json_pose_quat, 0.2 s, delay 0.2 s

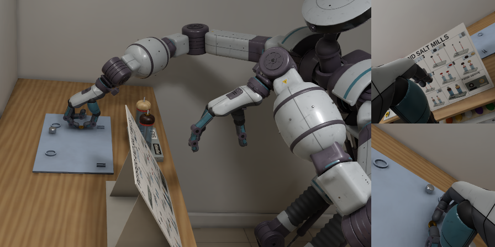R 851 -368 15, 0 0 -100, 98 -19 0, 4, tips 24 40 133, 27 73 135, 9 54 87. L 563 211 251, 0 0 -100, -100 0 0, 119, tips 22 14 152, 30 -130 154, 6 -130 154. Base. Camera 1065 1231 809, -33 -85 -42, -94 30 13
{"right": {"position": [0.851, -0.368, 0.015], "rotation": [0.002, 0.771, 0.637, 0.001], "gripper": 0.004, "thumb": [0.024, 0.040, 0.133], "index": [0.027, 0.073, 0.135], "middle": [0.009, 0.054, 0.087]}, "left": {"position": [0.563, 0.211, 0.251], "rotation": [0.000, 0.707, -0.707, 0.000], "gripper": 0.119, "thumb": [0.022, 0.014, 0.152], "index": [0.030, -0.130, 0.154], "middle": [0.006, -0.130, 0.154]}, "base": [0.000, 0.000, 0.000]}

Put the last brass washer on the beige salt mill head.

{"right": {"position": [0.810, -0.356, 0.087], "rotation": [0.001, 0.759, 0.651, 0.000], "gripper": 0.000, "thumb": [0.025, 0.044, 0.132], "index": [0.028, 0.070, 0.134], "middle": [0.009, 0.055, 0.081]}, "left": {"position": [0.563, 0.211, 0.252]}}
